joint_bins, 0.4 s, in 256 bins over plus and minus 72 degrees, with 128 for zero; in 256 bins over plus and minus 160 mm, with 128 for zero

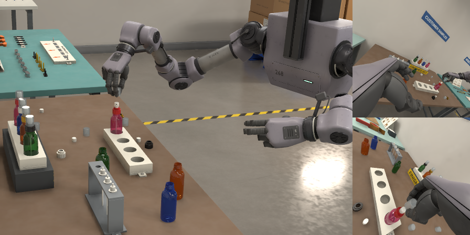R joints 29 47 114 59 -93 3, 532 -407 183, 5 2 -100, 94 34 6, 15, tips 11 31 124, 22 61 125, 5 61 125, -12 43 55, -28 40 51. L joints 25 42 115 100 -71 45, 502 203 251, -26 -90 -34, -96 27 0, 62, tips 15 -9 125, 24 -85 125, 5 -86 125, -11 -40 66, -27 -37 60. Torso joints 388. Base. Camera 1640 1089 787, -64 -69 -35, -74 67 5

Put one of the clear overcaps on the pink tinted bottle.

102 144 134 131 169 132 2 128 128 128 128 128 128 128 128 127 128 128 128 128 128 128 129 128 127 128 128 128 164 128 128 128 128 128 128 128 128 128 128 128 128 128 128 128 128 128 128 128
